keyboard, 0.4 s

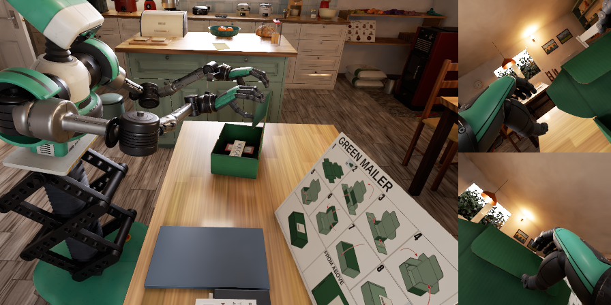R 103 380 919, 89 42 -17, 41 -91 -8, 60, tips 15 8 123, 21 82 126, 4 83 125, -12 83 122, -27 85 109. L 130 400 1136, 68 70 -22, -68 71 19, 65, tips 15 -6 124, 21 -87 126, 4 -87 125, -12 -87 122, -27 -88 110. Base. Camera 1400, 1 52 85, 100 -3 0

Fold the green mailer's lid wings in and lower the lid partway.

R> a73 r5 s18 j1 z7 thumb 0 3 1 little 0 2 0
